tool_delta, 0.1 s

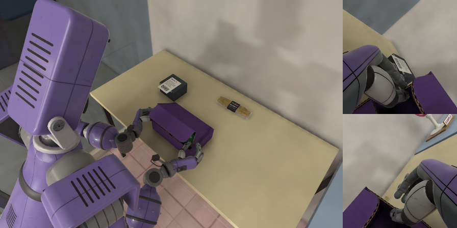R 80 778 466, 33 16 93, 94 -5 -33, 20, tips 15 29 124, 21 64 125, 4 64 125, -12 65 121. L -80 779 652, 91 10 41, 41 -3 -91, 1, tips 16 -37 124, 21 -53 125, 4 -52 125, -12 -50 121. Base. Camera 893, -1 77 63, 100 2 0

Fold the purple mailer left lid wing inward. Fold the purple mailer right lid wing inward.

R501517484503489484505t500496500i500504500m500503500r500503500 L500501500500500500500t500491497i500502500m500505498r499501499 B500500500
